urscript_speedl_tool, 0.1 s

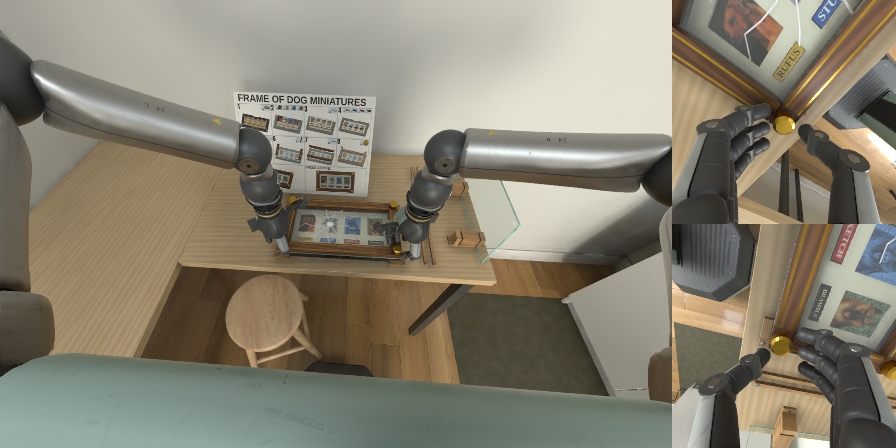R 176 589 344, -3 100 2, -29 -3 96, 32, tips 0 -25 145, 23 24 146, 0 24 146, -23 23 146. L -152 589 356, -2 100 2, 48 3 -88, 32, tips 0 26 145, 23 -24 146, 0 -24 147, -23 -24 146. Base. Head 4 54. Camera 646, 0 82 58, 100 0 0

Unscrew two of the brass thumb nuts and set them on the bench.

speedl(in_tool([0.002, -0.002, -0.004, 0.00, 0.01, 0.03]), a=5) # right
rq_move(189) # right
set_thumb([0.000, 0.000, 0.000]) # right
set_index([0.000, 0.000, 0.000]) # right
set_middle([0.000, 0.000, 0.000]) # right
set_ring([0.000, 0.000, 0.000]) # right
speedl(in_tool([0.000, 0.000, 0.000, 0.00, 0.00, 0.00]), a=5) # left
rq_move(190) # left
set_thumb([0.000, 0.000, 0.000]) # left
set_index([0.000, 0.000, 0.000]) # left
set_middle([0.000, 0.000, 0.000]) # left
set_ring([0.000, 0.000, 0.000]) # left
set_base([0.000, 0.000, 0.00])
set_head([0.00, 0.00])
